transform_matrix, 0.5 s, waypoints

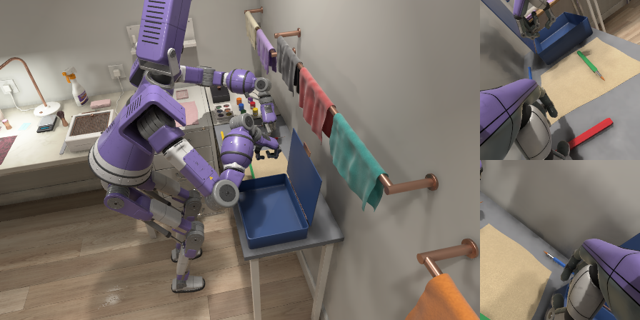R 459 -102 839, -3 -6 -100, 100 3 -3, 13, tips 18 27 106, 18 66 107, 6 44 74, -10 40 66. L 512 163 778, 0 0 -100, -6 100 0, 25, tips 16 -19 107, 16 -74 108, 6 -44 74, -10 -40 66. Base. Camera 232 -1137 1757, 8 75 -65, 99 -16 -6
right matrix: -0.036 0.999 -0.030 0.459 0.997 0.034 -0.062 -0.102 -0.061 -0.033 -0.998 0.839; gripper: 0.013; thumb: 0.018 0.027 0.106; index: 0.018 0.066 0.107; middle: 0.006 0.044 0.074; ring: -0.010 0.040 0.066
left matrix: -0.998 -0.061 -0.003 0.512 -0.061 0.998 0.004 0.163 0.003 0.004 -1.000 0.778; gripper: 0.025; thumb: 0.016 -0.019 0.107; index: 0.016 -0.074 0.108; middle: 0.006 -0.044 0.074; ring: -0.010 -0.040 0.066
base: 0.000 0.000 0.000

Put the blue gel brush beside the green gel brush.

right matrix: 0.050 0.999 0.012 0.511 0.986 -0.048 -0.158 -0.071 -0.158 0.020 -0.987 0.820; ring: -0.010 0.040 0.065
left matrix: -0.998 -0.061 -0.003 0.512 -0.061 0.998 0.003 0.163 0.003 0.004 -1.000 0.778; gripper: 0.016; thumb: 0.018 -0.025 0.106; index: 0.017 -0.067 0.108
